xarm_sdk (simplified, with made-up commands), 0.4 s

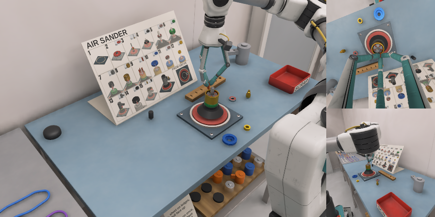R 463 -168 145, 0 0 -100, 73 69 0, 1, tips 0 -8 199, 6 3 199, -6 3 199. Base. Camera -90 494 705, 60 -51 -62, -65 -76 -1
arm.set_servo_cartesian([463.2, -168.3, 144.6, 179.9, -0.1, 133.4])
arm.set_gripper_position(6)
arm.move_thumb(0.0, -7.7, 198.6)
arm.move_index(6.2, 3.4, 199.4)
arm.move_middle(-5.6, 2.7, 199.4)
base.move(0.0, 0.0, 0.0)

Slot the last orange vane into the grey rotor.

arm.set_servo_cartesian([462.8, -168.3, 140.6, 179.9, -0.2, 133.4])
arm.set_gripper_position(3)
arm.move_thumb(0.0, -4.8, 197.5)
arm.move_index(2.0, 0.5, 198.0)
arm.move_middle(-1.1, 0.6, 197.1)
